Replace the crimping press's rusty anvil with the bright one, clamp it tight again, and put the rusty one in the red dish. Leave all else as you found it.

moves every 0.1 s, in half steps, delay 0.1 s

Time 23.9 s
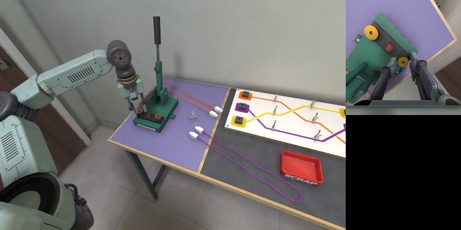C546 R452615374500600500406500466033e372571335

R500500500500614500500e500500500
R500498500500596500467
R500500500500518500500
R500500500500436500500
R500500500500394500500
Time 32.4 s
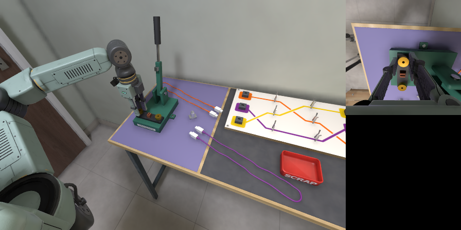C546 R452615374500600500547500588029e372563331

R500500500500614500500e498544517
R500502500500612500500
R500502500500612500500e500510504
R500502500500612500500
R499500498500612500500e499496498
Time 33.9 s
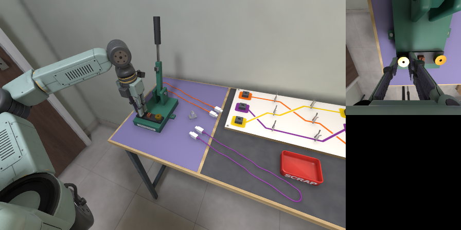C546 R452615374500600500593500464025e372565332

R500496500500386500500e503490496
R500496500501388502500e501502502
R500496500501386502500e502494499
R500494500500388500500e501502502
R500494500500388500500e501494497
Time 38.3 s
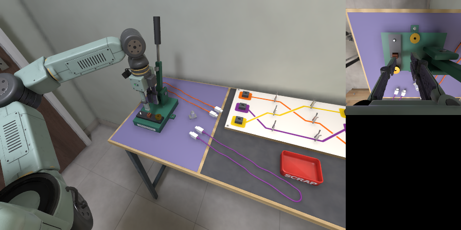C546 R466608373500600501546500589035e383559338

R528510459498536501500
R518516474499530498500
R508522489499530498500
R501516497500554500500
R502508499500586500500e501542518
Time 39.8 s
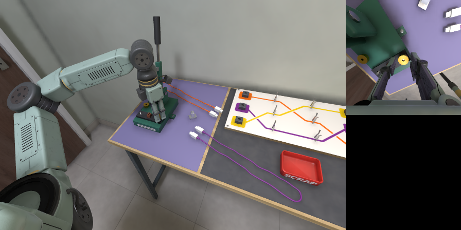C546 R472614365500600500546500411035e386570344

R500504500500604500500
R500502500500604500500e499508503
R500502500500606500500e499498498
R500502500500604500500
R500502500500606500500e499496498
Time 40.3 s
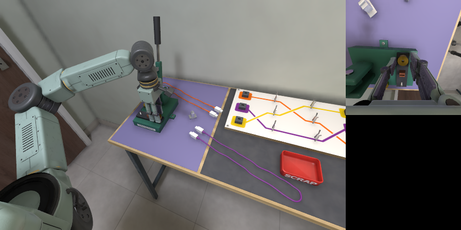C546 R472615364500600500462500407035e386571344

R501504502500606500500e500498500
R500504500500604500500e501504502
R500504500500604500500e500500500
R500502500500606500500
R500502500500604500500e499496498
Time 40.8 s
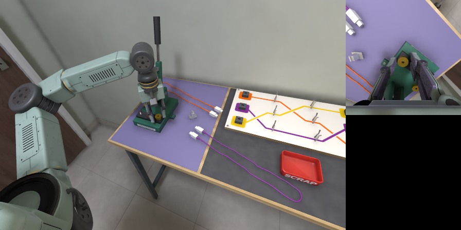C546 R472616365500600500402500480035e385572344

R500504500500606500500e499498498
R500502500500596500500
R500502500500560500500
R500502500
hold
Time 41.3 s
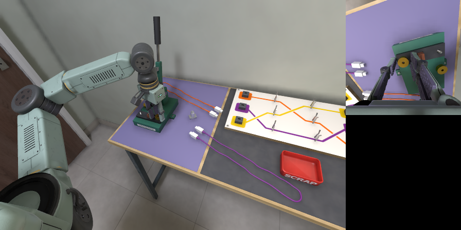C546 R472616365500600500424500565035e386574345

R500500500500500500500
R500500500
R500500500500500500465
hold
hold
hold
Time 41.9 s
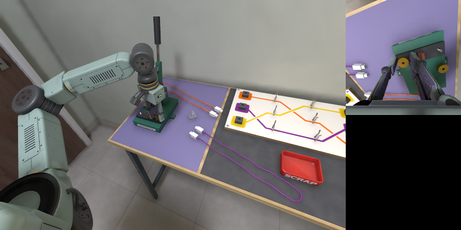C546 R472616365500600500427500568032e386574345

hold
hold
hold
hold
R500500500500492500500
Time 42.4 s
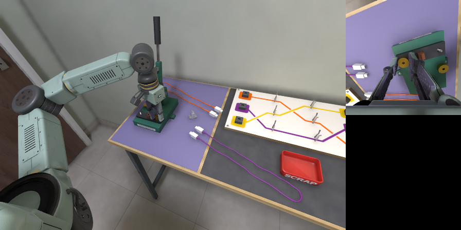C546 R472616364500600500427500568025e386574345

R500500500500454500500
R498500501500412500500
R498500501500392500500
R498500501500390500500e496454481
R498498501498388501500
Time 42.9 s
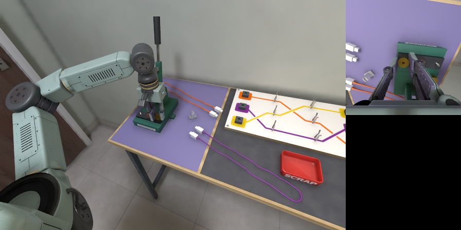C546 R472616364500600500402500522025e385570343

R498498501498386501500e501462486
R498498501500388500500e500488496
R497498499501388502500e499496498
R497498499501388502500e500502500
R497498499500388500500e499498498
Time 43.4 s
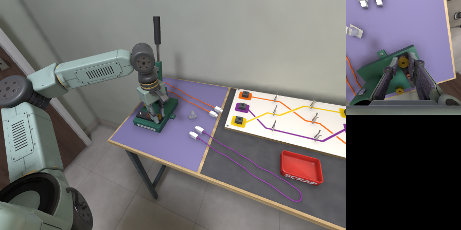C546 R472616365500600500431500427025e385563341

R497498499500388500500e500502500
R497498499500390500500e499498498
R497498499500388500500e501502502
R497498499498388501500e500498500
R497498499498388501500e501502502
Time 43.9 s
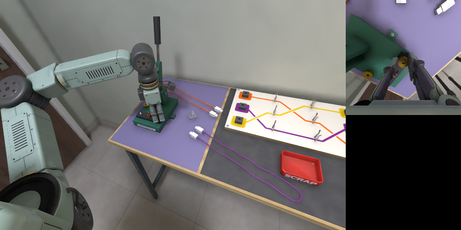C546 R472616365500600500528500404025e385563341

R496498497500390500500
R496498497500388500500e500502500
R499498498498388501500
R499498498498388501500e502504503
R499498498500388500500e500500500
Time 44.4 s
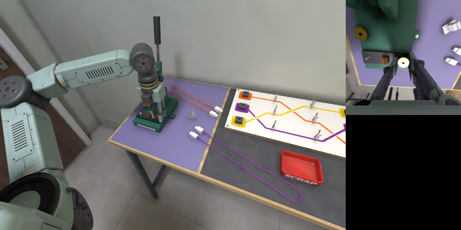C546 R472616365500600500596500474025e385562340

R499498498500390500500e499506503
R499498498500386500500e499498498
R499498498500390500500e501504502
R499498498500398500500e499498498
R499498498500434500500
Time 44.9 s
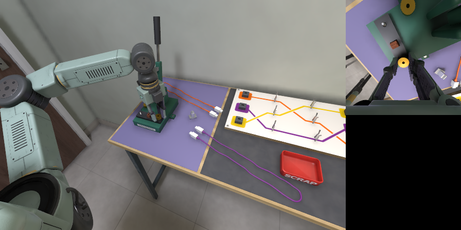C546 R472616365500600500571500570025e385563341

hold
R499498498500496500500
hold
R499498498500508500510
R499498498500548500508
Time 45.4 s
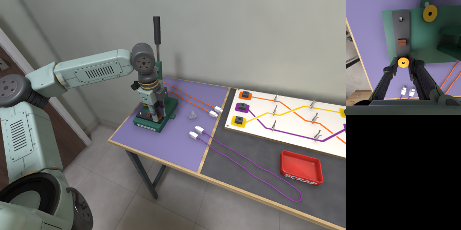C546 R472616365500600500548500588025e385562340

R500498500500590500500
R500500500500610500500e502546520
R500500500500614500500
R500500500500614500500
R500502500500612500500e502510503
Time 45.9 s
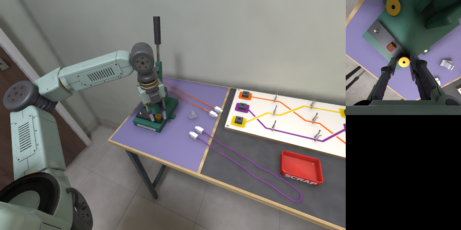C546 R472616365500600500595500531033e385570344

R500502500500610500500
R500498500500610500500e502496499
R503500501500612500500e502494499
R500500500500612500500e503500501
R500500500500612500500e500498500
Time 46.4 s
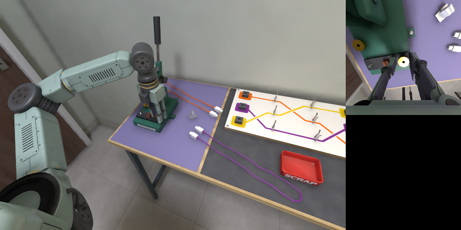C546 R472616365500600500574500433033e385572344

R500500500500612500500
R500500500500614500500e499494498
R500502500500612500500
R500500500500612500500e499496498
R500500500500612500500e499498498
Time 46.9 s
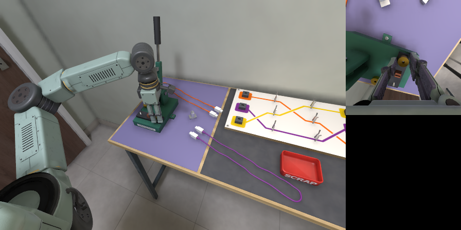C546 R472616365500600500479500402033e385572344

R500498500500612500500e500500500
R500500500500614500500e499496498
R500500500500612500500
R500500500500614500500e499496498
R500500500500612500500e500500500
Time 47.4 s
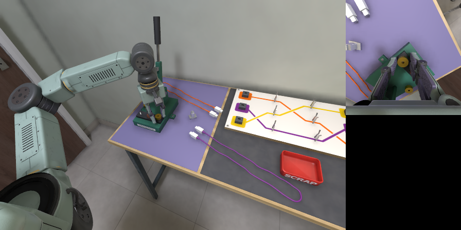C546 R472616365500600500405500469033e385573345

R500500500500612500500e499496498
R500502500500614500500e502496499
R500500500500598500467
R500500500500518500500
R500500500500436500500
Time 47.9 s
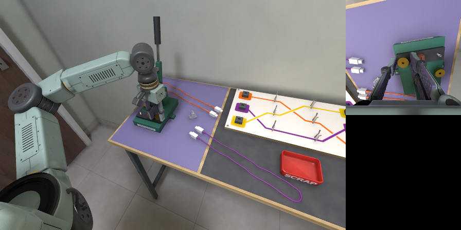C546 R472616365500600500418500557033e385572344

R500500500500394500500
R498500501500388500500
R498498501501388502500
R498498501501384502500e500470488
R498498501500384500500e501484493
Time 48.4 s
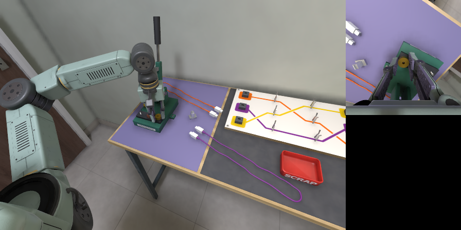C546 R472616364500600500401500487025e385565342

R498498501500386500500e499496498
R497498499500384500500e499498498
R497498499500386500500e498504501
R497498499500386500500e499498498
R497498499500388500500e500500500
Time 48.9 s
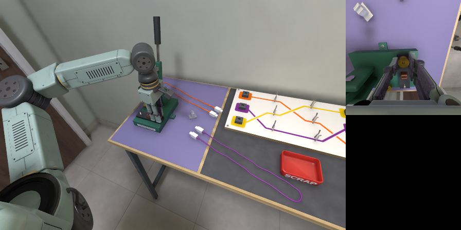C546 R472616365500600500463500407025e385563341

R497498499500384500500e500500500
R497498499500386500500e500492496
R496498497500388500500e499498498
R496498497500384500500e499496498
R496498497498384501500e500500500
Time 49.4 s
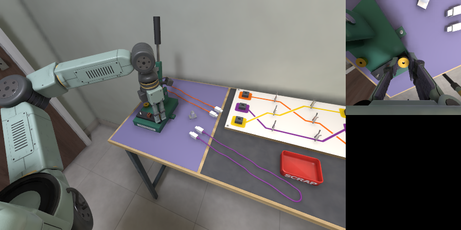C546 R472616365500600500552500415025e385563341

R498498497498386501500e501494497
R499498498500388500500e500502500
R499498498500384500500e500498500
R499498498500386500500e498504501
R499498498500388500500e499498498
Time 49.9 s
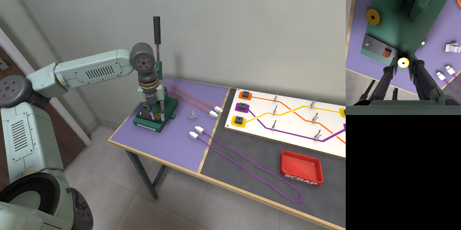C546 R472616365500600500599500514025e385562340

R499498498500386500500e500502500
R499498498499396498500
R499498498499434498500
R500498500500476500500e500496500
hold
